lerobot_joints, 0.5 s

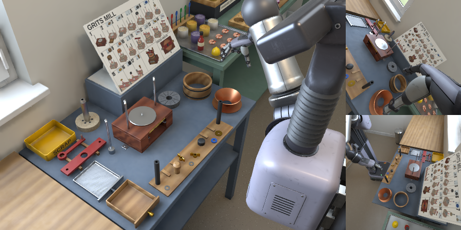R joints 143 18 -70 102 -101 63 65, 338 -512 1068, 0 0 -100, 100 0 0, 81, tips 13 -11 103, 20 89 104, 5 90 105, -9 33 56. Torso joints 828. Base. Camera 73 531 1795, 33 -65 -69, -90 -44 -1
{"j1.pos": 142.6, "j2.pos": 18.4, "j3.pos": -70.4, "j4.pos": 102.0, "j5.pos": -100.7, "j6.pos": 63.4, "j7.pos": 64.7, "grip.pos": 100, "thumb_x.pos": 12.6, "thumb_y.pos": -10.6, "thumb_z.pos": 103.2, "index_x.pos": 19.8, "index_y.pos": 88.9, "index_z.pos": 104.3, "middle_x.pos": 5.2, "middle_y.pos": 89.6, "middle_z.pos": 105.3, "ring_x.pos": -8.6, "ring_y.pos": 33.5, "ring_z.pos": 55.5, "t1.pos": 827.9, "forward.pos": 0.0, "left.pos": 0.0, "turn_left.pos": 0.0}

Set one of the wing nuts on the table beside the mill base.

{"j1.pos": 142.8, "j2.pos": 18.9, "j3.pos": -70.7, "j4.pos": 101.9, "j5.pos": -100.8, "j6.pos": 63.7, "j7.pos": 64.4, "grip.pos": 100, "thumb_x.pos": 12.5, "thumb_y.pos": -10.3, "thumb_z.pos": 103.3, "index_x.pos": 19.9, "index_y.pos": 89.0, "index_z.pos": 104.3, "middle_x.pos": 4.8, "middle_y.pos": 89.6, "middle_z.pos": 105.3, "ring_x.pos": -8.6, "ring_y.pos": 33.5, "ring_z.pos": 55.4, "t1.pos": 827.9, "forward.pos": 80.7, "left.pos": 31.0, "turn_left.pos": 0.4}
